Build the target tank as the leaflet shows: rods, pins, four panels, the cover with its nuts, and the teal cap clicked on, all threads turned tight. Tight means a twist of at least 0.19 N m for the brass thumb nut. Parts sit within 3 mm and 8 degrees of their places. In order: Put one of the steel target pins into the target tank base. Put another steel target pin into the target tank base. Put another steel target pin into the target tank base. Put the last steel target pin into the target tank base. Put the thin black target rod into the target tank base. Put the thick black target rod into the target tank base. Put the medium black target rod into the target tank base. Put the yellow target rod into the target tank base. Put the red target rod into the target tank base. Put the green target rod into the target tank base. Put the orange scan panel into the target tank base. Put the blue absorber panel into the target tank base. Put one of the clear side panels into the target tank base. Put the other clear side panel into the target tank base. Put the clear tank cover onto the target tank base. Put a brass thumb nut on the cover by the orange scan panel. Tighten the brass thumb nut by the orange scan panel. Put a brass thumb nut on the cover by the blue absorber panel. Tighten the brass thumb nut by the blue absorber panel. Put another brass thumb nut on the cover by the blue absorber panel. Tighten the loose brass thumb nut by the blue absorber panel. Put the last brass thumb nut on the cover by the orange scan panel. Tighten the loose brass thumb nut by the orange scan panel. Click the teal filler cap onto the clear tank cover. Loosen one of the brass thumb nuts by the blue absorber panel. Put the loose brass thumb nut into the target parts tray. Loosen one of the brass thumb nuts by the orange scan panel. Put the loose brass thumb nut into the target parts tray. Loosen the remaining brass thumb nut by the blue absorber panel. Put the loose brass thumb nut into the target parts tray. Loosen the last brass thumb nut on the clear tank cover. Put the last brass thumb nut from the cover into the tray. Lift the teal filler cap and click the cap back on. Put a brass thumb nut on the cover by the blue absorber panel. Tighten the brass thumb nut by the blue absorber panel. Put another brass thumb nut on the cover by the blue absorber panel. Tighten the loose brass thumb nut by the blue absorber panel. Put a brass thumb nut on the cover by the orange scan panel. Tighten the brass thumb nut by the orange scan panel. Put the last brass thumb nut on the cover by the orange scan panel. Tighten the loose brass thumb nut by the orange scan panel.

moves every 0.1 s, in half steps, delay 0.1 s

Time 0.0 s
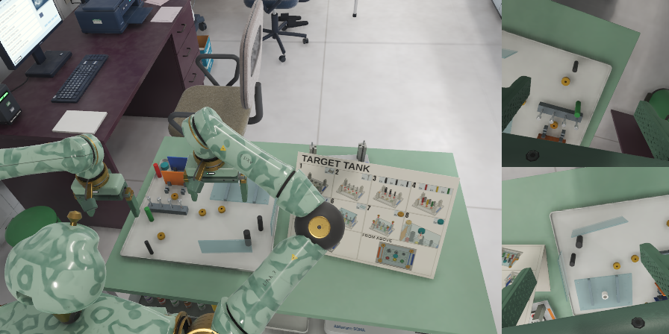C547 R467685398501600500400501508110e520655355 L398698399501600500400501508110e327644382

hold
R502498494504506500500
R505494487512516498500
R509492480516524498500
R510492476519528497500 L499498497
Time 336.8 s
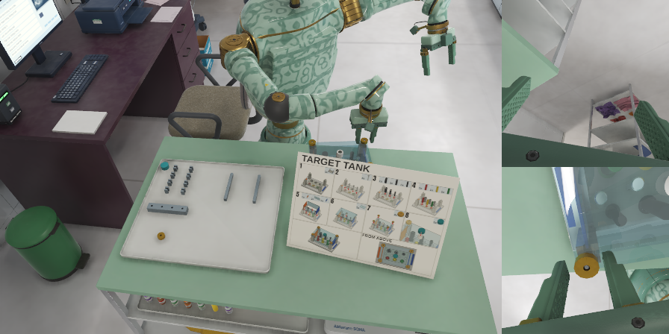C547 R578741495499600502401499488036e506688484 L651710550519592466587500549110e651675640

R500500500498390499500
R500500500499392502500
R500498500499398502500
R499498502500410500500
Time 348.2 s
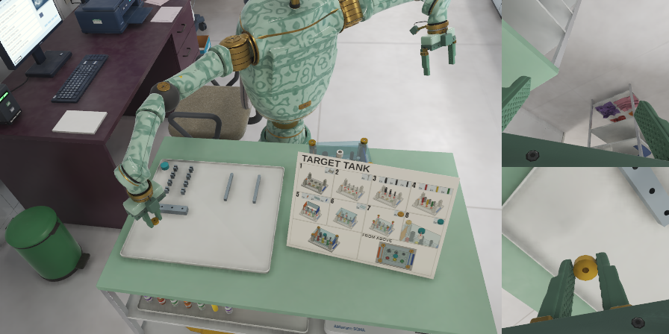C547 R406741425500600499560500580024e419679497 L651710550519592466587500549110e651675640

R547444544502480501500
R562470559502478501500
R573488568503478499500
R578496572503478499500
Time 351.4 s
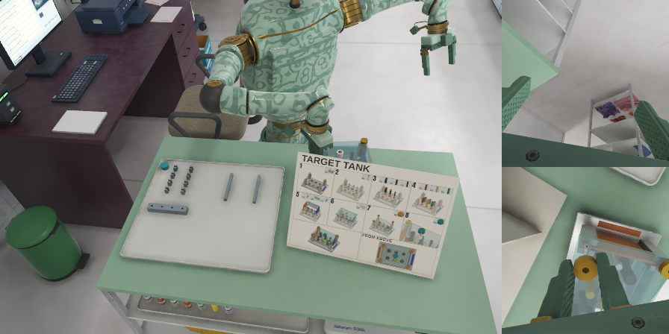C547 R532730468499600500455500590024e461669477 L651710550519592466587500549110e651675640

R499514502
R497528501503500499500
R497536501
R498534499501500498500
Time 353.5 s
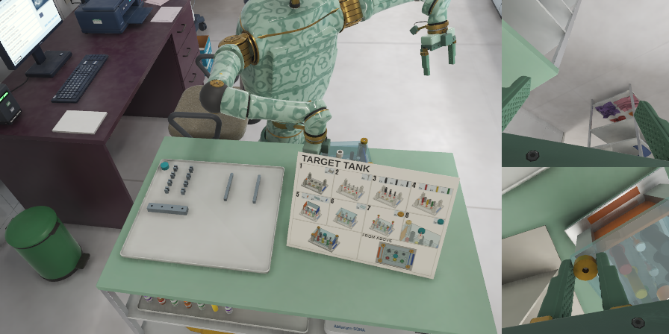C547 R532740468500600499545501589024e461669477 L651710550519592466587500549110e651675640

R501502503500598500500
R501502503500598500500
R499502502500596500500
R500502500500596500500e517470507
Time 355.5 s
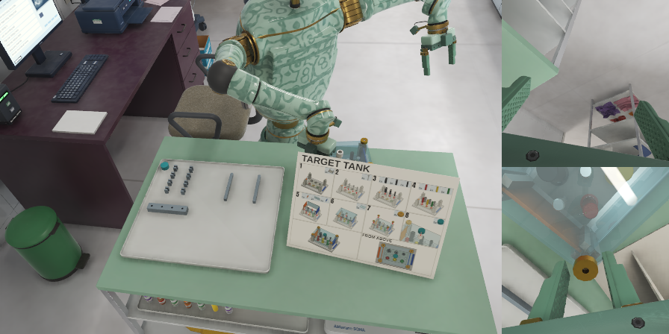C547 R532740468497600498585502448036e469655480 L651710550519592466587500549110e651675640

R500500500500400500500
R500500500500398500500
R499500502500398500500
R499500502501398498500
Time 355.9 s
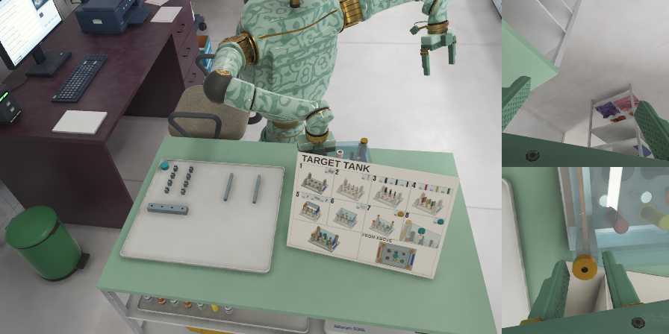C547 R532740468498600498598502521036e465661478 L651710550519592466587500549110e651675640

R500500500501398498500
R500498500500400500500e493520497
R500498500500398500500
R501500503500400500500
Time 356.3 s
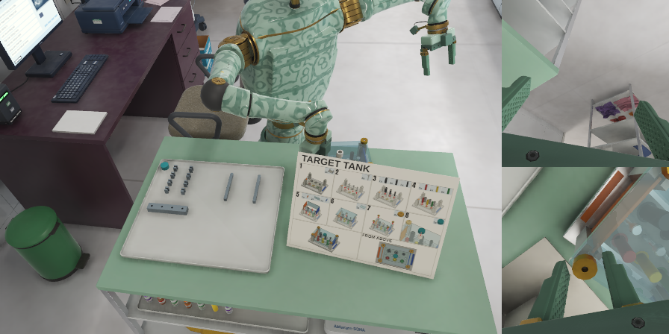C547 R532740468500600499556501583036e462667477 L651710550519592466587500549110e651675640

R499500502500400500500
R499500502500402500500
R500500500500408500500
R500500500498418499500
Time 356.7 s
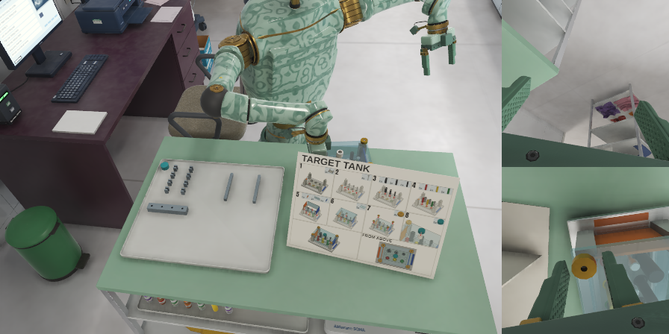C547 R532741468500600501485499599036e461673477 L651710550519592466587500549110e651675640

R499498502498430499500
R499498502500448500500
R499500502500466500500
R500500500500482500500
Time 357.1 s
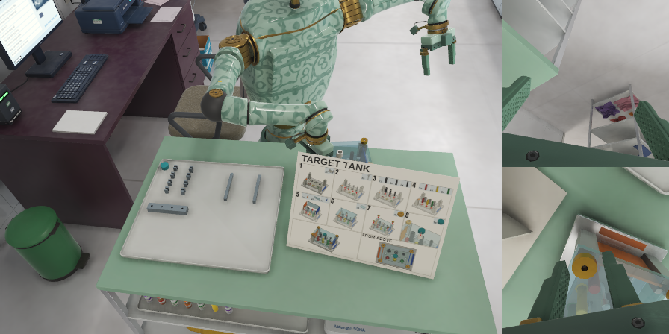C547 R532740468500600501442499582036e461676476 L651710550519592466587500549110e651675640

hold
hold
R499500502500502500464
hold
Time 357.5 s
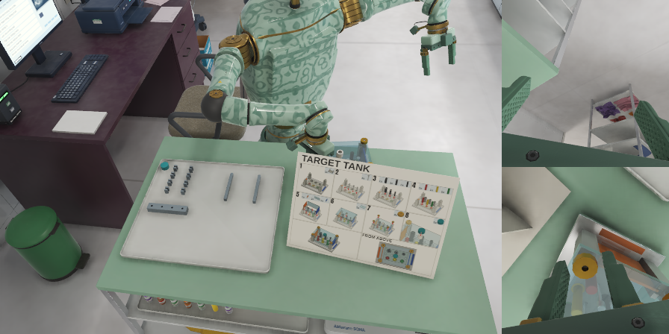C547 R532741468500600501438499578036e461677476 L651710550519592466587500549110e651675640

hold
hold
R499498502500508500500
R498498499500546500500
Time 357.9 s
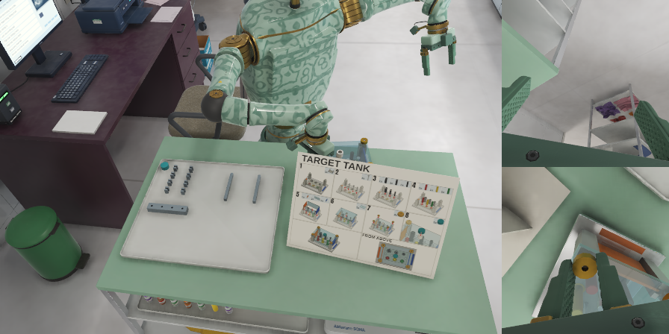C547 R532741468500600501439499579023e461677476 L651710550519592466587500549110e651675640

R498498499500586500500
R497498501500606500500e501468503
R497500501500610500500
R497500501500610500500
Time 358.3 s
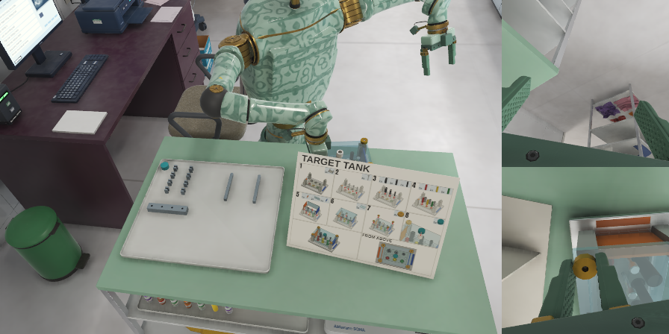C547 R532741468500600500497500600022e461673477 L651710550519592466587500549110e651675640

R497500501500610500500
R499500502500610500500
R499500502500612500500
R499500502502610501500
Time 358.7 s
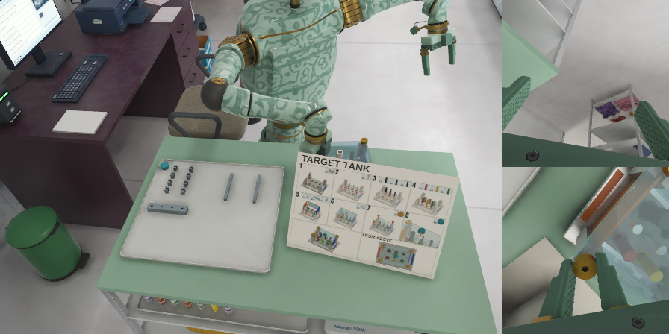C547 R532741468500600498572501570022e462667477 L651710550519592466587500549110e651675640

R498500504502610501500
R498500504500610500500
R499500502500608500500
R499500502500602500500e520466509
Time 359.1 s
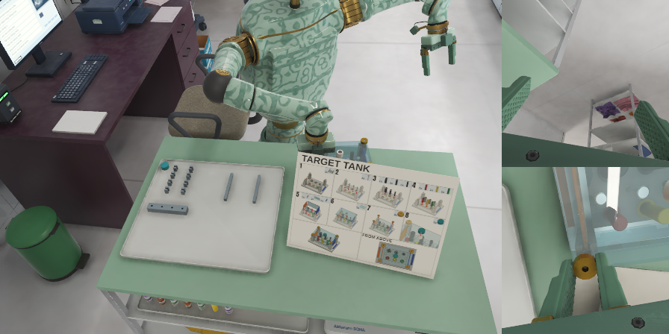C547 R532741468498600498600502495022e465661478 L651710550519592466587500549110e651675640

R499500502500592500500
R501500503500576500500
R501500503500558500500
R501500503500532500500
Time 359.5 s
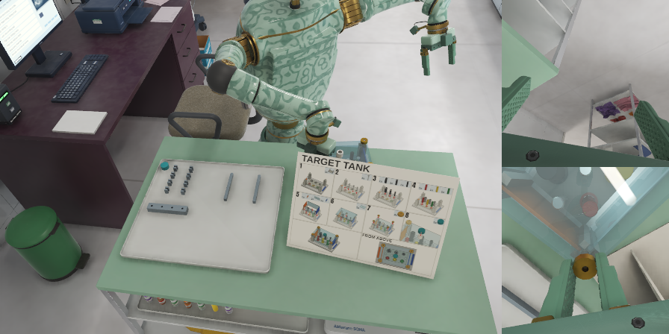C547 R532740468497600498577501437022e468655480 L651710550519592466587500549110e651675640

hold
hold
R501498503500500500514
hold
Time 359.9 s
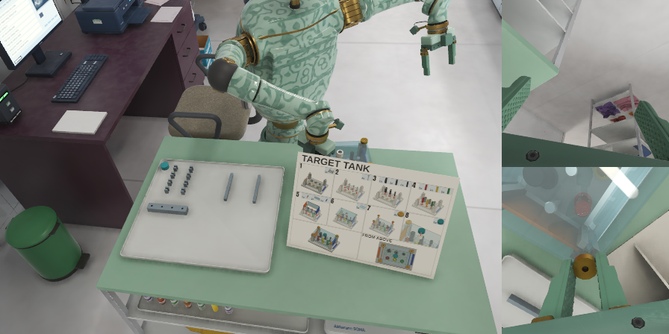C547 R532740468497600498571501429024e469654481 L651710550519592466587500549110e651675640

hold
hold
R498500499500492500500
R500500500500458500500
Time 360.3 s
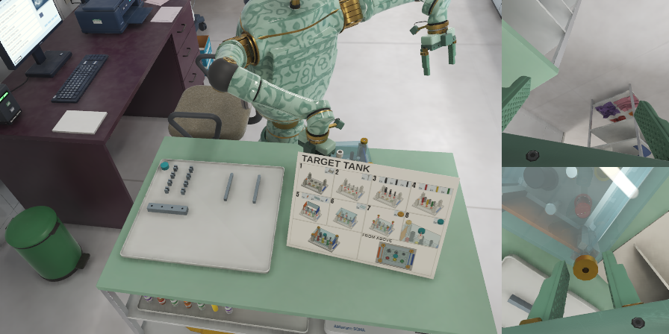C547 R532740468497600498571501430036e469653481 L651710550519592466587500549110e651675640

R500500500500420500500
R500500500500400500500
R499500502500398500500
R499498502500398500500
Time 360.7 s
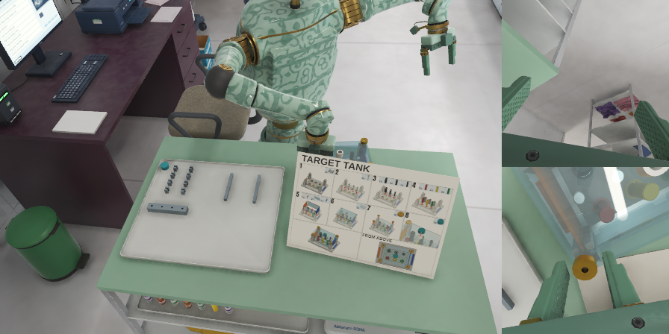C547 R532741468498600498598502481036e467658479 L651710550519592466587500549110e651675640

R500498500500398500500
R500500500500398500500
R500500500500398500500
R499500502500398500500
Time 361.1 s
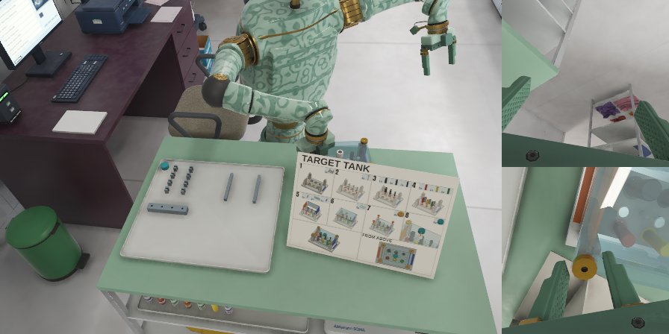C547 R532741468499600498584502554036e464664478 L651710550519592466587500549110e651675640

R499500502500398500500
R500500500500398500500
R500500500500398500500e496518498
R499500502500402500500
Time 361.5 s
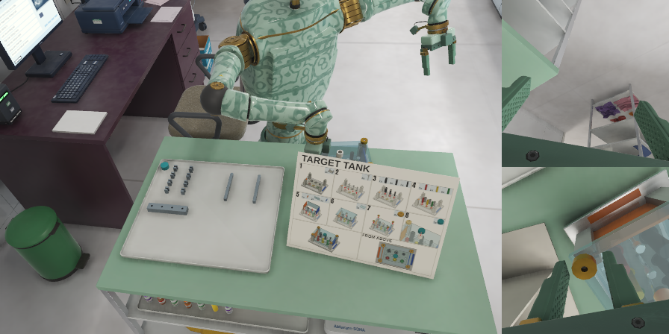C547 R532741468500600500523500597036e462671477 L651710550519592466587500549110e651675640

R499498502500408500500
R499500502500418500500
R500500500500430500500
R500500500500448500500
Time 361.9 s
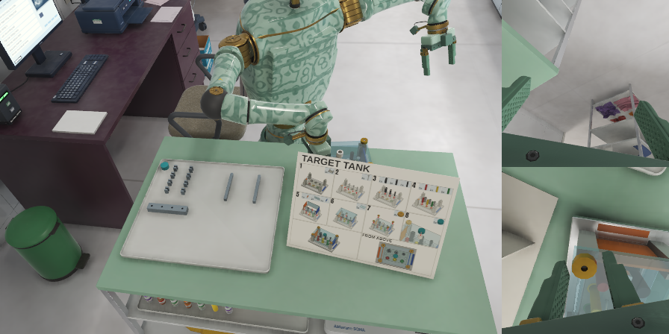C547 R532741468500600501459499591036e461674477 L651710550519592466587500549110e651675640

R499498502500466500500
R499498502498482499500
hold
hold
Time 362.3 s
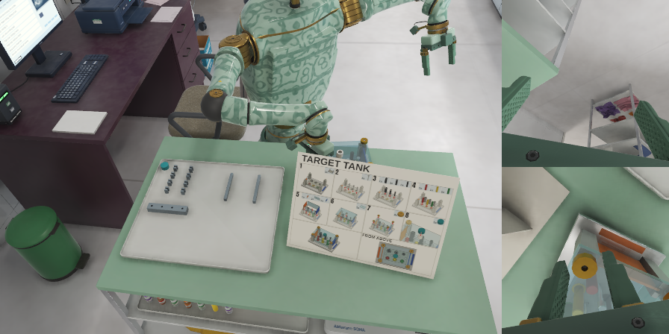C547 R532741468500600501439499579036e461676477 L651710550519592466587500549110e651675640

R500500500500500500464
hold
hold
hold
R499498502500508500500
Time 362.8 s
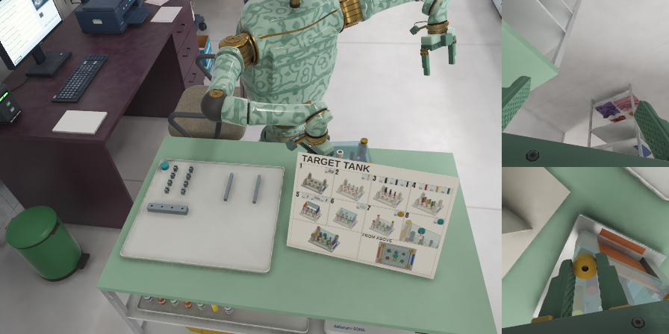C547 R532741468500600501439499579023e461677477 L651710550519592466587500549110e651675640

R497498501500546500500
R498500499500588500500
R497500501500606500500
R497500501500610500500
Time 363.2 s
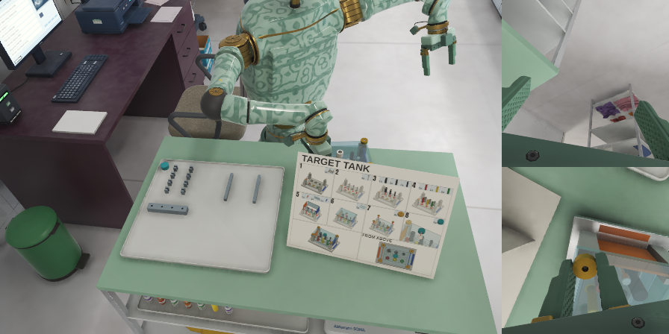C547 R532741468500600500469500595022e461675477 L651710550519592466587500549110e651675640

R497500501500610500500
R497500501500610500500
R499500502502608501500e509466504
R499500502502610501500
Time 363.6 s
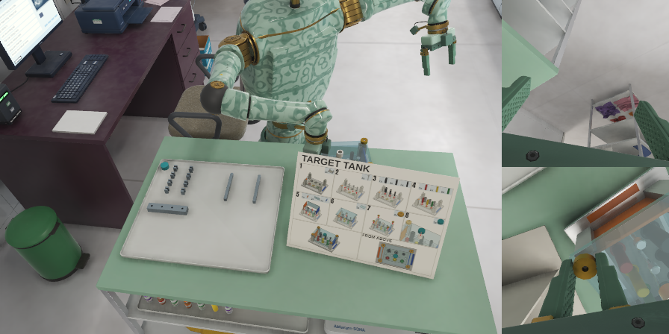C547 R532741468500600499548501588022e462669477 L651710550519592466587500549110e651675640

R499500502500610500500
R498500504500610500500
R498500504500610500500
R499500502500608500500
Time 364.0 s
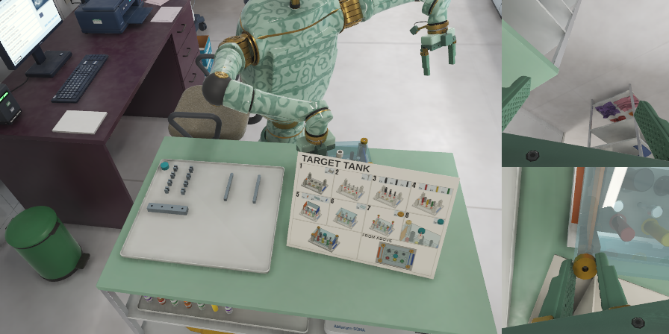C547 R532741468499600498597502523022e464662478 L651710550519592466587500549110e651675640

R499500502500600500500
R499500502500590500500
R501500503500574500500
R501500503500560500500
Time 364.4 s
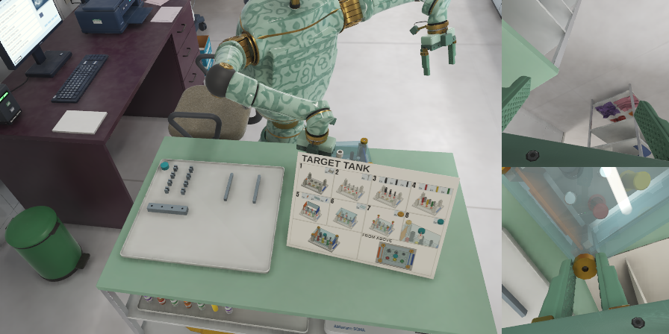C547 R532741468497600498587502451022e468656480 L651710550519592466587500549110e651675640

R501500503500534500500
hold
hold
R501500503500498500513
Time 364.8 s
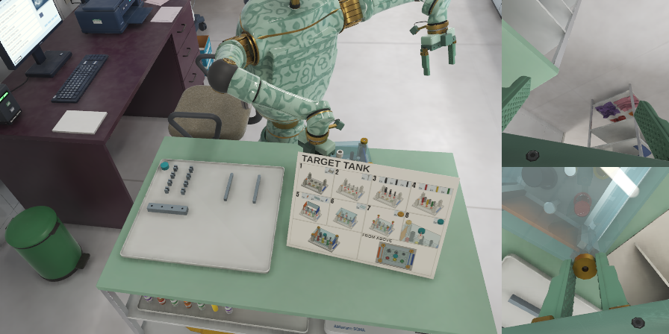C547 R532741468496600498570501429022e469654480 L651710550519592466587500549110e651675640

hold
hold
hold
R498498499500492500500
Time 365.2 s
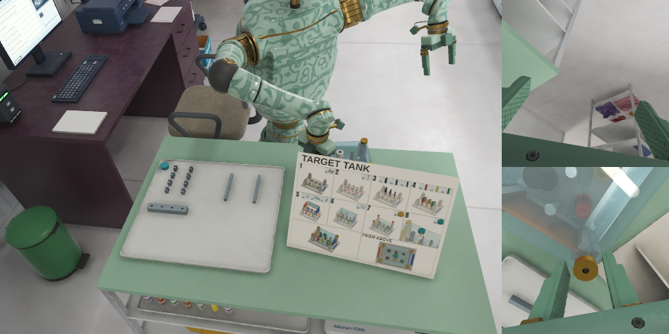C547 R532741468496600498570501429035e469654480 L651710550519592466587500549110e651675640

R500498500500458500500
R500498500501420498500
R500500500500402500500
R500500500500398500500
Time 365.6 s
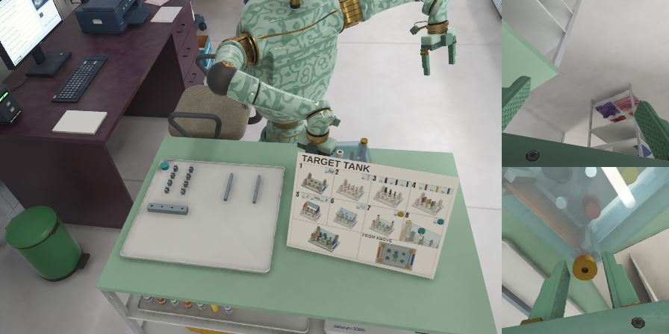C547 R532741468497600498589502454035e468657480 L651710550519592466587500549110e651675640

R499500502500398500500
R499500502500398500500
R500500500500398500500
R500498500500398500500e491524496
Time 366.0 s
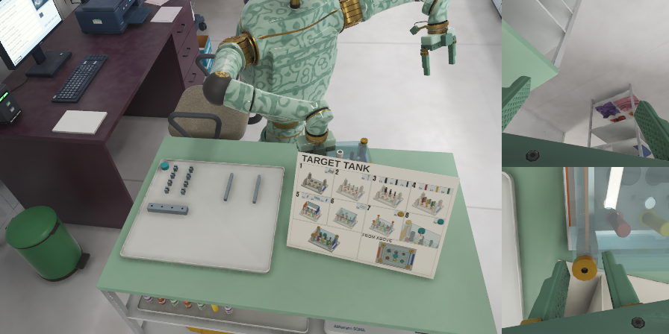C547 R532741468499600498596502528035e464663478 L651710550519592466587500549110e651675640

R500498500500398500500
R499500502500400500500
R499500502500398500500
R500500500500398500500
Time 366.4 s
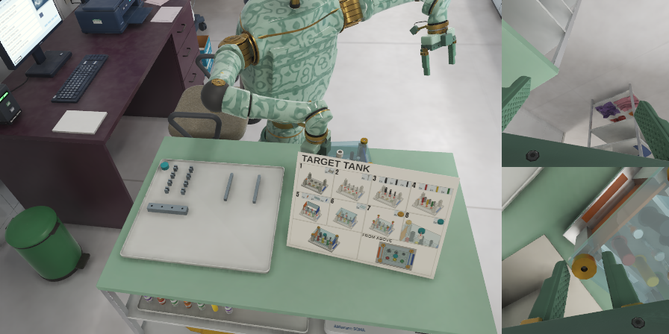C547 R532741468500600499550501586035e462669477 L651710550519592466587500549110e651675640

R500500500500402500500
R499500502500408500500
R499500502500418500500
R499500502500430500500
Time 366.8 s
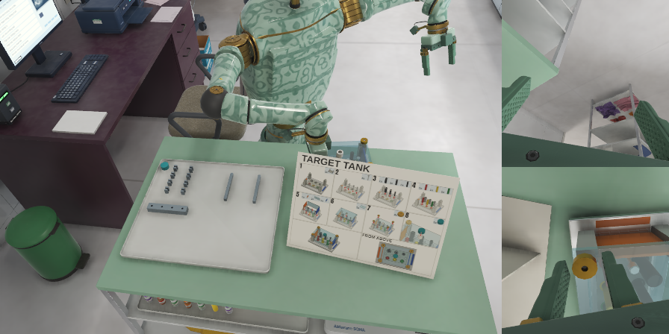C547 R532741468500600500479500598035e461674477 L651710550519592466587500549110e651675640

R499498502500448500500e500504500
R500498500500466500500
R500498500500482500500
hold
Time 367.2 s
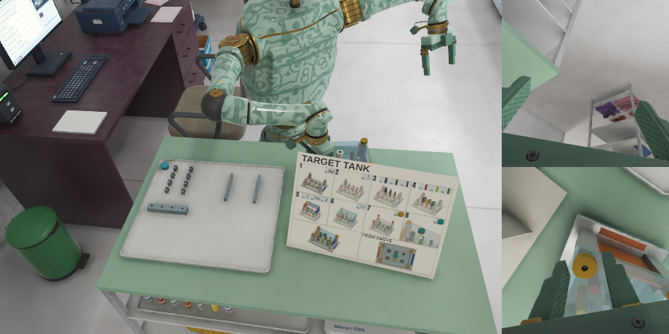C547 R532741468500600501442499581035e461676477 L651710550519592466587500549110e651675640

hold
R499500502500500500465
hold
hold
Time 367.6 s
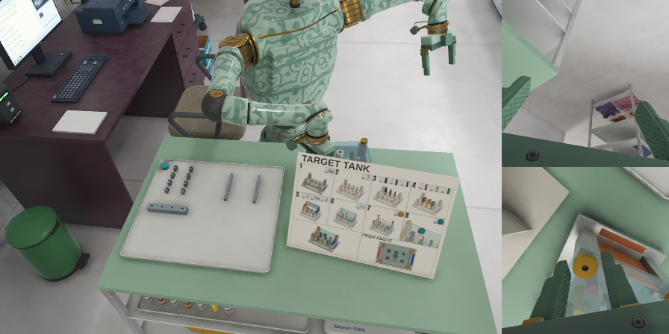C547 R532741468499600501440499580023e461676477 L651710550519592466587500549110e651675640

hold
R499500502500508500500
R498500499500546500500
R498500499500586500500
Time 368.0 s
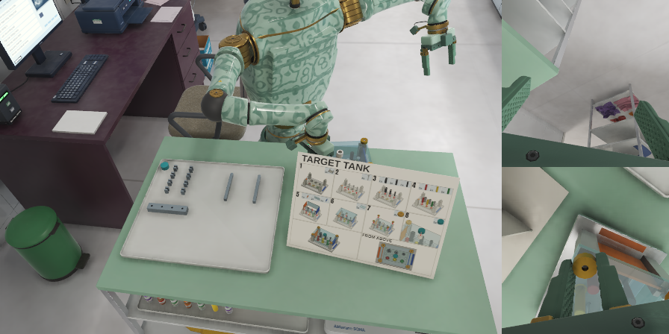C547 R532741468500600501445499584023e461676477 L651710550519592466587500549110e651675640

R497500501500606500500
R497500501500610500500
R497500501500610500500
R499500502500610500500
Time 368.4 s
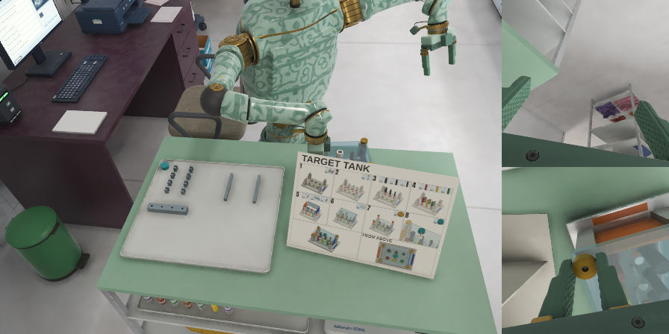C547 R532741468500600500520500598022e461672477 L651710550519592466587500549110e651675640

R499500502500610500500
R499500502500610500500
R499500502502610501500e516466504
R499500502502610501500
